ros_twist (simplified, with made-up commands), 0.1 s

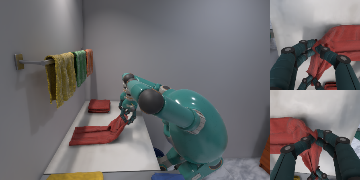R 422 -74 905, 7 4 -100, -99 -10 -7, 0, tips 0 -6 146, 12 7 147, -12 8 147. L 411 60 911, 7 -5 -100, 99 9 7, 0, tips 0 9 146, 12 -6 147, -12 -6 147. Base. Camera 474 868 1356, -11 -95 -29, -99 10 6

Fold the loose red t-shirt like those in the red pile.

right_twist: {linear: {x: 0.045, y: 0.003, z: 0.010}, angular: {x: 0.00, y: 0.00, z: 0.00}}
right_gripper: {position: 0.000}
right_thumb: {thumb_x: 0.000, thumb_y: 0.000, thumb_z: 0.000}
right_index: {index_x: 0.000, index_y: 0.000, index_z: 0.000}
right_middle: {middle_x: 0.000, middle_y: 0.000, middle_z: 0.000}
left_twist: {linear: {x: 0.048, y: 0.009, z: 0.008}, angular: {x: 0.03, y: 0.08, z: 0.00}}
left_gripper: {position: 0.000}
left_thumb: {thumb_x: 0.000, thumb_y: 0.000, thumb_z: 0.000}
left_index: {index_x: 0.000, index_y: 0.000, index_z: 0.000}
left_middle: {middle_x: 0.000, middle_y: 0.000, middle_z: 0.000}
cmd_vel: {linear: {x: 0.000, y: 0.000}, angular: {z: 0.00}}
